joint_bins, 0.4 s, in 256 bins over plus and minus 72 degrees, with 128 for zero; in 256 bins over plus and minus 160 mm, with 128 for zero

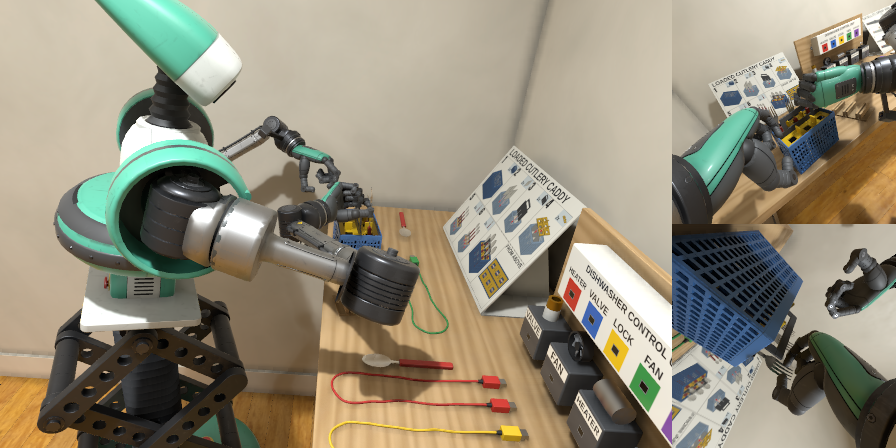R joints 82 29 -103 128 -28 -80 4, 483 38 165, 96 -25 8, 25 97 -1, 6, tips 18 32 106, 18 61 108, 6 45 63, -10 43 56, -22 42 51. L joints 2 45 19 129 91 -71 -11, 413 202 139, 7 -49 -87, -73 57 -38, 19, tips 16 -23 107, 17 -71 108, 6 -43 74, -10 -41 66, -21 -40 59. Torso joints 232. Base. Camera 19 -833 583, 35 83 -43, 93 -36 7

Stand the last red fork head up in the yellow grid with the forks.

127 128 127 127 127 128 129 0 128 128 128 128 128 128 128 128 128 128 128 128 128 128 128 128 128 128 128 128 128 128 52 128 128 128 128 128 128 128 128 128 128 128 128 128 128 128 128 128 128 128
